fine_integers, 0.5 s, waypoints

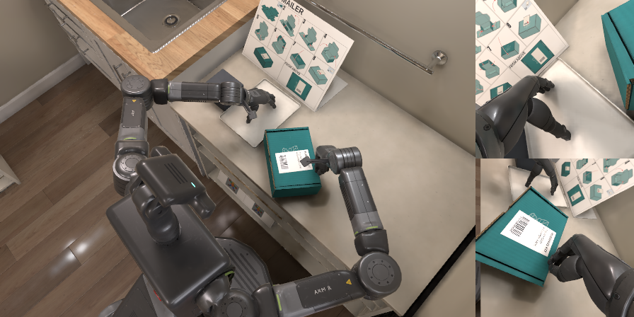R 519 -31 868, -19 -7 -98, 58 80 -17, 0, tips 14 40 123, 21 50 125, 4 49 125, -12 51 122, -28 53 109. L 553 305 797, 1 -1 -100, -100 9 -1, 96, tips 15 12 123, 21 -106 124, 4 -106 125, -13 -107 121, -28 -102 103. Base. Camera 65 -318 1979, 22 40 -89, 78 -63 -9
51920,-3094,86794,-9293,-28297,1887,0,1402,3997,12315,2130,4951,12540,406,4920,12510,-1239,5050,12166,-2764,5285,10929,55318,30527,79729,-21208,23102,-224,9600,1475,1215,12298,2137,-10597,12391,403,-10646,12536,-1269,-10691,12135,-2791,-10235,10334,0,0,0

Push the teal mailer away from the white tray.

54433,-7016,86227,-10057,-27993,2007,0,1496,4219,12247,2157,4939,12531,409,4896,12498,-1242,5098,12173,-2767,5360,10928,55295,30492,79351,-21295,23172,-57,9600,1480,1257,12297,2133,-10599,12389,352,-10721,12508,-1265,-10705,12131,-2846,-10479,10174,6,-1,0
